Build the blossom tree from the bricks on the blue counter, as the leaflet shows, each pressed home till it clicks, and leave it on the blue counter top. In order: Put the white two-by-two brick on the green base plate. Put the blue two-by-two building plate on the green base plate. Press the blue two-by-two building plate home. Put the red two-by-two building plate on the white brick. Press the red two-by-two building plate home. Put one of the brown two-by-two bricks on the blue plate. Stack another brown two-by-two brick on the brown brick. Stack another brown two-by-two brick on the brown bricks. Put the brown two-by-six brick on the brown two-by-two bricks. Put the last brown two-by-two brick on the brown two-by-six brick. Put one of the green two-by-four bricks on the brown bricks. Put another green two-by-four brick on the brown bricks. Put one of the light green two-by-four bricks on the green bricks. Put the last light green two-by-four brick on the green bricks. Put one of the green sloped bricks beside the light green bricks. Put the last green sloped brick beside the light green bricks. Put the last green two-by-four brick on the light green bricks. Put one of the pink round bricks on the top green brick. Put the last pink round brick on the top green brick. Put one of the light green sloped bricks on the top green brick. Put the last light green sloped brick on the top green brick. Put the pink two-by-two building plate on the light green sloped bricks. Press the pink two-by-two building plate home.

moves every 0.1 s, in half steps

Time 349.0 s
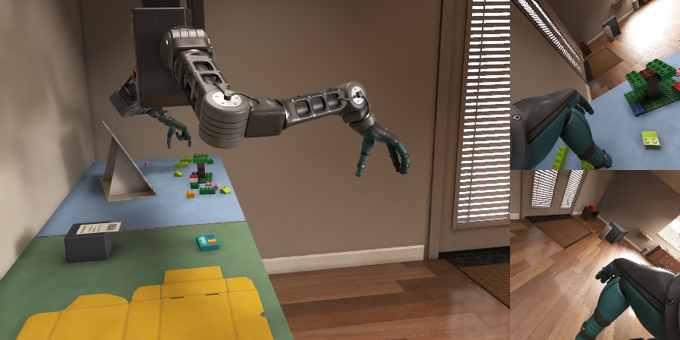C514 R580583569499600500596501527096t515488623i521606624m504606625r487607622e484537508 L405609827499600501404499472055t515501624i515405625m506457574r490460566e371548736

B506557499
B505548499
B504536499
B503521499
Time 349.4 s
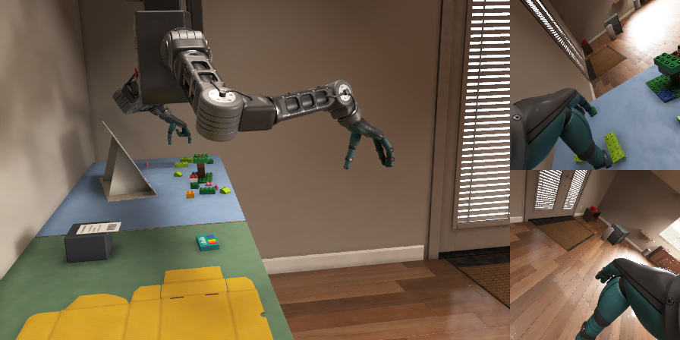C514 R576583589499600500596501526096t515488623i521606624m504606625r487607622e481537528 L402609848499600501404499472055t515501624i515405625m506457574r490460566e368548756

L502502496
hold
hold
hold
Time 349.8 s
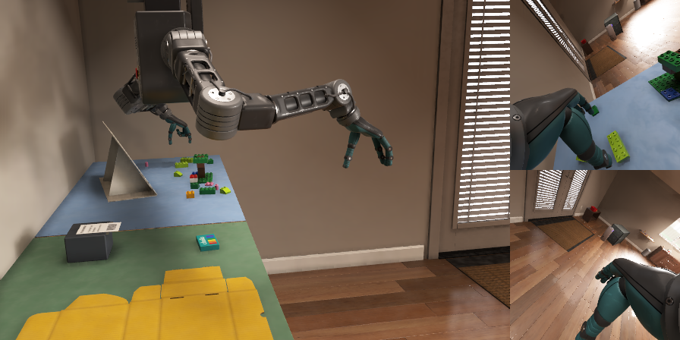C514 R576583590499600500596501526096t515488623i521606624m504606625r487607622e480537529 L402609849499600500404499472055t515501624i515405625m506457574r490460566e368548758

hold
hold
hold
L498522501
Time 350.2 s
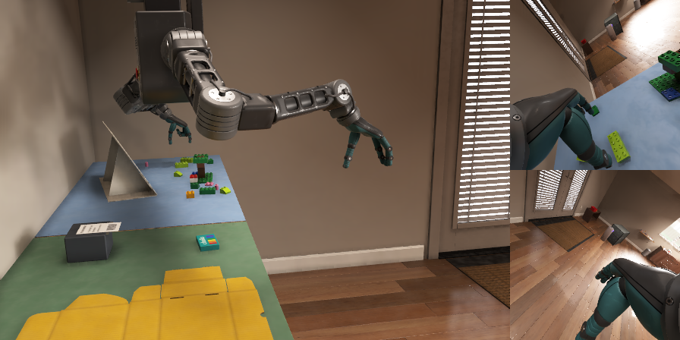C514 R576583590499600500596501526096t515488623i521606624m504606625r487607622e480537529 L402609849499600501404499472055t515501624i515405625m506457574r490460566e368548758

L498548501
L498574501
L498584501
L498572501
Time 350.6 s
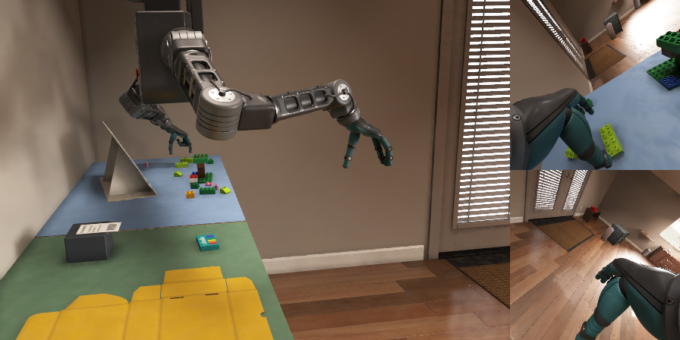C514 R576583591499600500596501526096t515488623i521606624m504606625r487607622e480537529 L401624849499600500404499472055t515501624i515405625m506457574r490460566e373551760

L500550500
L500524500
hold
hold
hold
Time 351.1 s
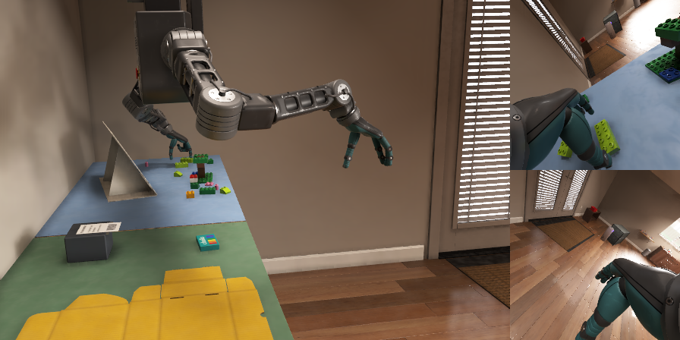C514 R576583591499600500596501526096t515488623i521606624m504606625r487607622e480537529 L401628849499600501404499472055t515501624i515405625m506457574r490460566e376553761

hold
L501510502
L501520502
L501528502501500497500
L500530500t500495500i501506500
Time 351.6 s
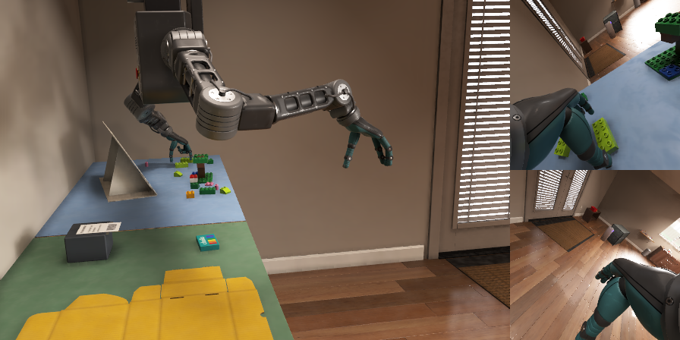C514 R576583591499600500596501526096t515488623i521606624m504606625r487607622e480537529 L401632850500600501404500472055t515501624i515405625m506457574r490460566e378554762

L500528500
L500520500t500495500i500506500
L500514500t500495500i500506500
L500508500t500495500i500506500
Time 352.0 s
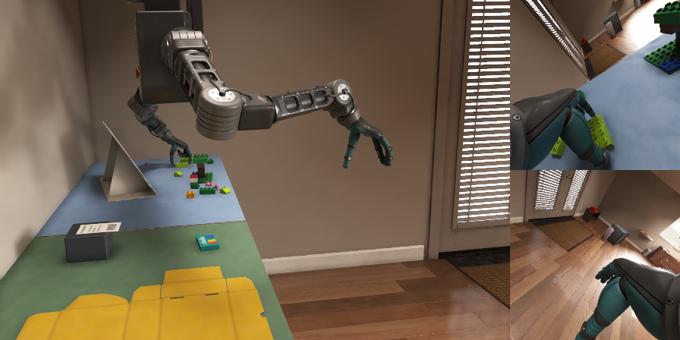C514 R576583591499600500596501526096t515488623i521606624m504606625r487607622e480537529 L401636850500600501404500472045t515495624i515413625m506457574r490460566e381555764

Lt500495500i500506500
Lt500495500i500505500
Lt500497500
Lt500491500i500509500m500500498r500500498
Lt500486499i501514499m500500497r500500497
Lt501485499i501514499m500500497r500500497
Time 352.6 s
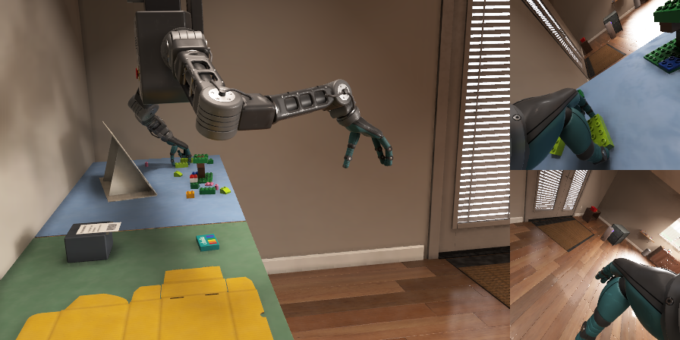C514 R576583591499600500596501526096t515488623i521606624m504606625r487607622e480537529 L401636850500600501404500472040t515492624i515418625m506456572r490460564e381555764

Lt501484499i502515498m500500497r500500497
L500502500m500500497r500500497
Lm500500497r500500497
Lm500500497r500500497
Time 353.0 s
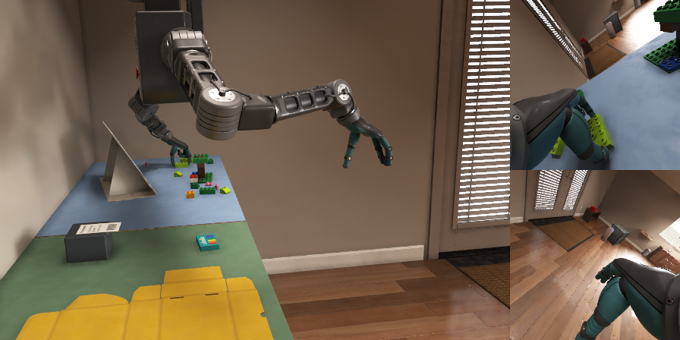C514 R576583591499600500596501526096t515488623i521606624m504606625r487607622e480537529 L401637850500600501404500472039t515492624i516418625m506456568r490460560e381555764

L500486500500504500500
L500462500500506500500i500515499m500500497r500499497
L507430489500520500500
L517406466500544500500
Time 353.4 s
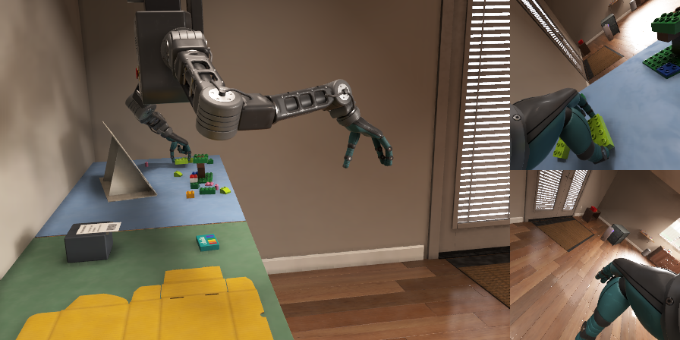C514 R576583591499600500596501526096t515488623i521606624m504606625r487607622e480537529 L402630849500600501402500478039t515492624i515418625m506456565r490459557e377554762

L530400445500564500500m500499498r500499499
L541414428500572500500e459468490
L548432417498574501500
L549446412498576501500
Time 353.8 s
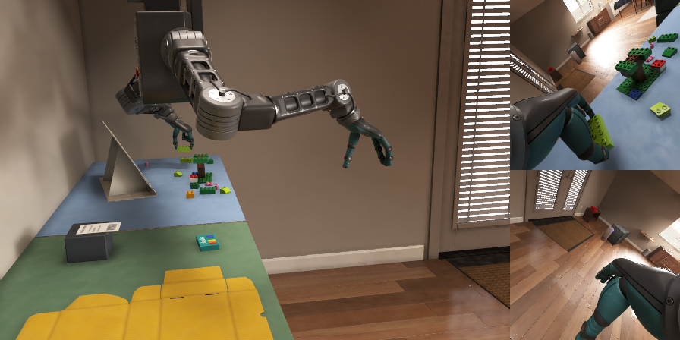C514 R576583591499600500596501526096t515488623i521606624m504606625r487607622e480537529 L409612836500600502403499524040t515492624i515418625m506455563r490458556e369548760

L551454411497576499500
L551462411497576499500
L553468409497576499500
L554470408497576499500
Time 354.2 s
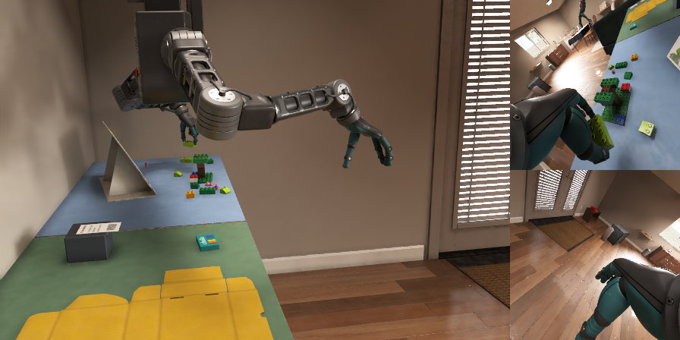C514 R576583591499600500596501526096t515488623i521606624m504606625r487607622e480537529 L418605820500600502423499564040t515492624i515418625m506455563r490458556e366545759

L556472403497576499500e495478515
L558474399498574501500
L558482399497570502500
L557494402498564501500
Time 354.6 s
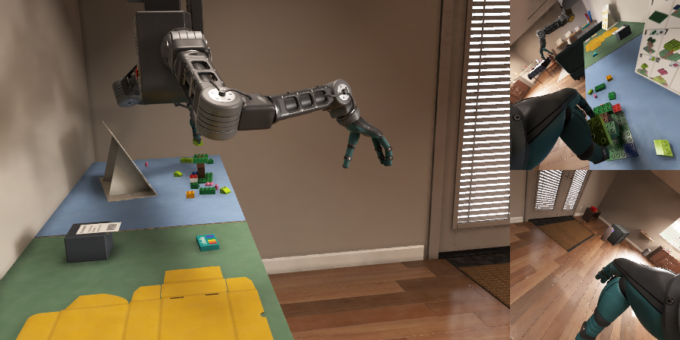C514 R576583591499600500596501526096t515488623i521606624m504606625r487607622e480537529 L431599798500600501470499596040t515492624i515418625m506455563r490458556e365541762

L545512424497548499500
L523528458497526499500
L507530489
L500516500500502500500
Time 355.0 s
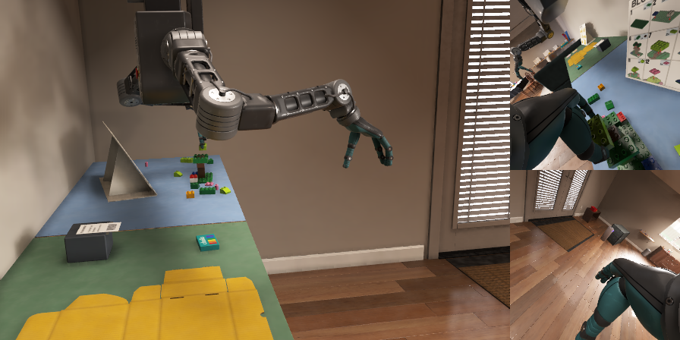C514 R576583591499600500596501526096t515488623i521606624m504606625r487607622e480537529 L437603788499600500493500600040t515492624i515418626m506455563r490458556e368541765

L501504502
hold
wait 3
Lt500484499i502515498r500499500
hold
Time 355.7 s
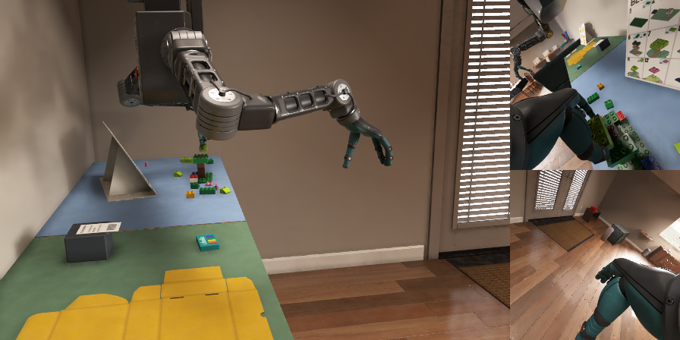C514 R576583591499600500596501526096t515488623i521606624m504606625r487607622e480537529 L437604788500600500493500600040t515491624i515418625m506455563r490457556e368541765

hold
L502510499497500499500
L505518497496500500500
L505526497
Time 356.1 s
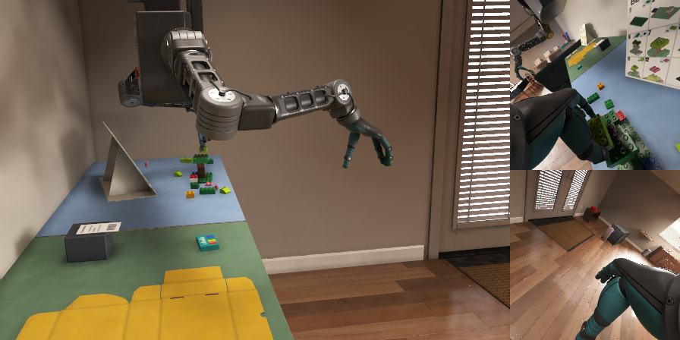C514 R576583591499600500596501526096t515488623i521606624m504606625r487607622e480537529 L437605788500600498493502600040t515492624i515418625m506455563r490457556e369542765

L503526498
L501520497
L501512497
L502510496
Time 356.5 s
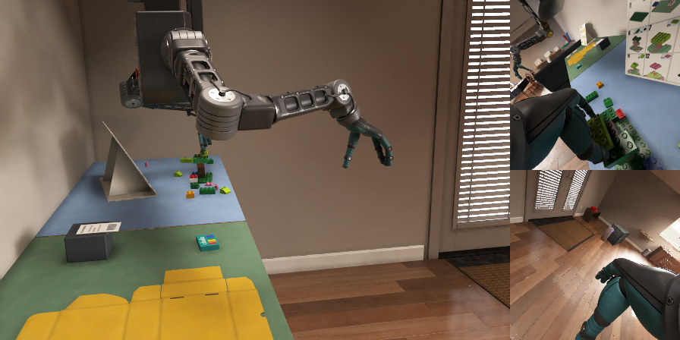C514 R576583591499600500596501526096t515488623i521606624m504606625r487607622e480537529 L438609787499600498493502600040t515492624i515418625m506455563r490457556e370543765

L502508496
L501504497
hold
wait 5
L498508497t501473497i502525496m500500501r500500501
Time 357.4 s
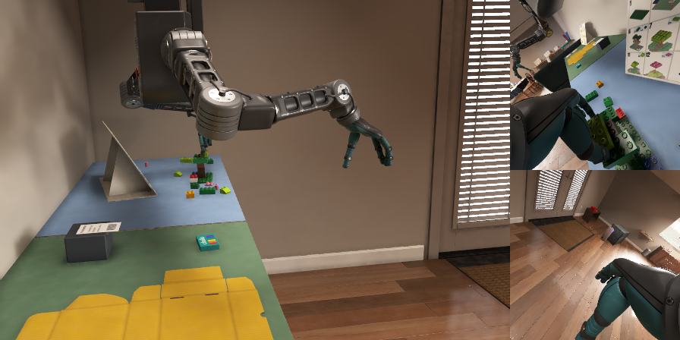C514 R576583591499600500596501526096t515488623i521606624m504606625r487607622e480537529 L438610787499600498493502600040t515492624i515419625m506455563r490457556e370543765

L496512498498502501500t503460491i504537490
L495516496t503458490i504539489
L494520494t503457489i505540488m500500499r500500499
L493522492
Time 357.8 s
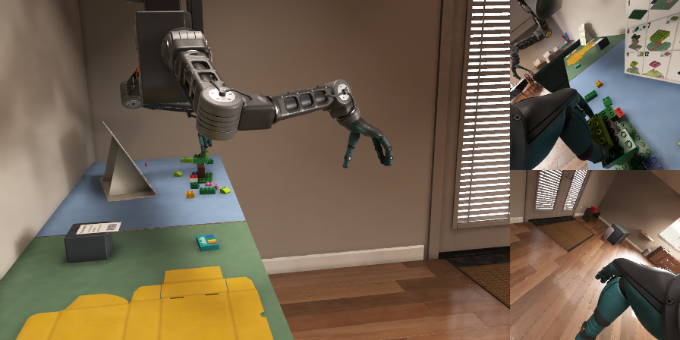C514 R576583591499600500596501526096t515488623i521606624m504606625r487607622e480537529 L438611787499600498494502600039t515491624i514419625m506455564r490457557e370543765

L492522491
L490522492
hold
hold
L494514494t502478498i500522497
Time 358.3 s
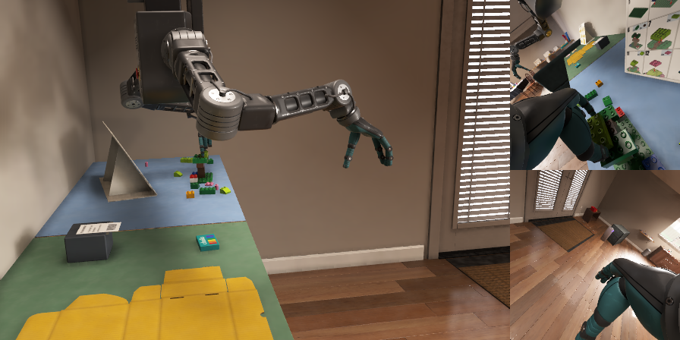C514 R576583591499600500596501526096t515488623i521606624m504606625r487607622e480537529 L438612787500600498493502600038t514490624i518419625m506455563r490457556e370544765

L495508496t501500500i500501500
L499504498t500502500i500498500
L500500500t500503500i501496500
L503496501t500509500i500490500m500501503r500501502
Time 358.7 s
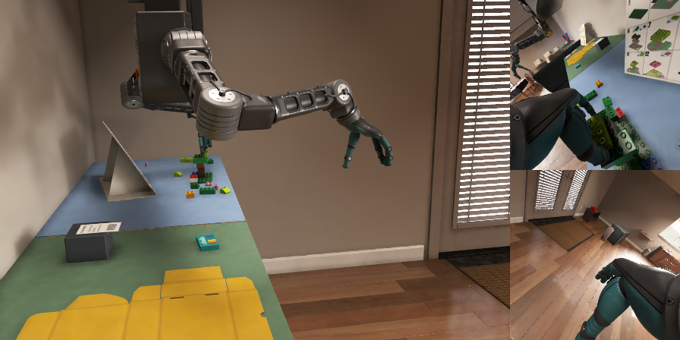C514 R576583591499600500596501526096t515488623i521606624m504606625r487607622e480537529 L438612787499600498493502600044t514495624i518415626m506455563r490457556e370544765

L503490501500500500500t501502500i499495500m500501505r500502504
L501470502500498500500t501507500i498492500m500501507r500501505
L499446503500492500500t501504500i498495500m500500506r500501505e487484498
L498430513500468500500t500503500i498496500m500500505r500501505
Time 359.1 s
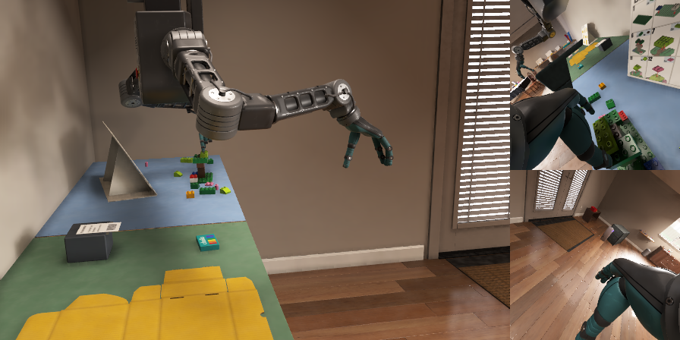C514 R576583591499600500596501526096t515488623i521606624m504606625r487607622e480537529 L438604787499600498490502599056t515502624i516405626m506457571r490459562e369542765

L499428526500442500500m500500504r500501505
L497438542500426500500
L498450555500422500500
L497466565500422500500
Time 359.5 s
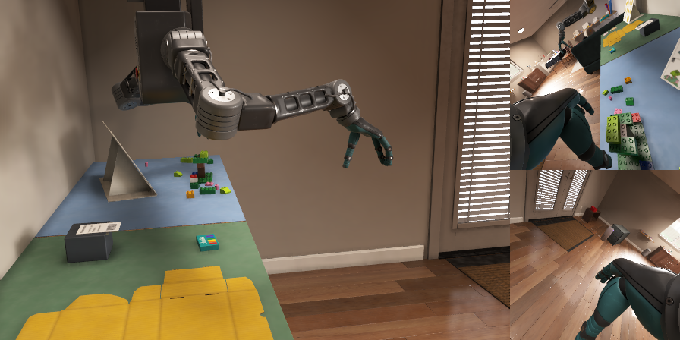C514 R576583591499600500596501526096t515488623i521606624m504606625r487607622e480537529 L438592797500600498443502582056t515502624i515405626m506457574r490460566e365544758

L497476568500422500500
L496486566500422500500e493512476
L497490565500422500500
L497494565500422500500
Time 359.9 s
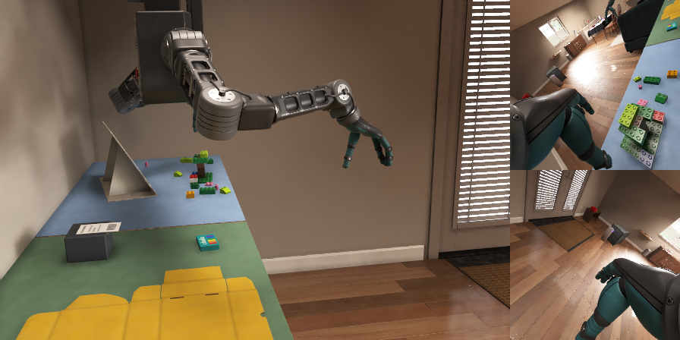C514 R576583591499600500596501526096t515488623i521606624m504606625r487607622e480537529 L437589810501600498409502540056t515502624i515405626m506457574r490460566e364547754

L498496562502422499500
L495498561501424502500
L492498561501424502500
L492496561501422502500
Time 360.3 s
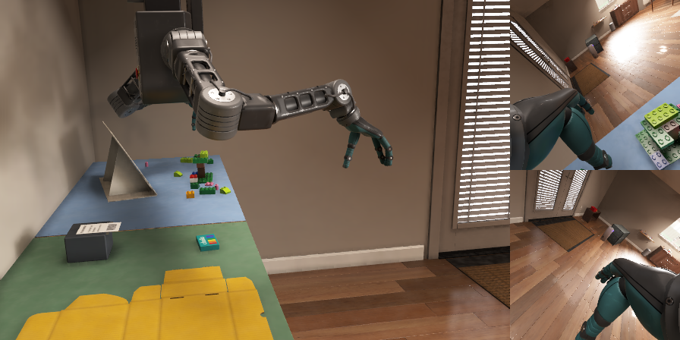C514 R576583591499600500596501526096t515488623i521606624m504606625r487607622e480537529 L436588822501600498401501488056t515502624i515405626m506457574r490460566e364550749

L490496557503422501500
L488496557503422501500
L485498556502422499500
L482498555500422500500
